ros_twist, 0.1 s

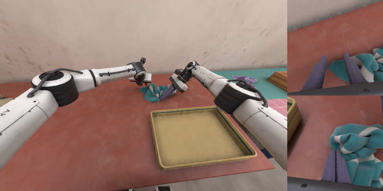R 609 -130 818, -14 59 -79, 97 23 0, 2. L 717 9 857, 61 -8 -79, -12 -99 0, 44. Base. Head 0 45. Camera 151 0 1297, 71 0 -71, 0 -100 0

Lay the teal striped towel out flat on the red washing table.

right_twist: {linear: {x: 0.000, y: 0.000, z: 0.000}, angular: {x: 0.00, y: 0.00, z: 0.00}}
right_gripper: {position: 0.000}
left_twist: {linear: {x: -0.002, y: -0.004, z: -0.076}, angular: {x: -0.01, y: 0.00, z: 0.07}}
left_gripper: {position: 0.044}
cmd_vel: {linear: {x: 0.000, y: 0.000}, angular: {z: 0.00}}
head: {pan: 0.00, tilt: 0.00}
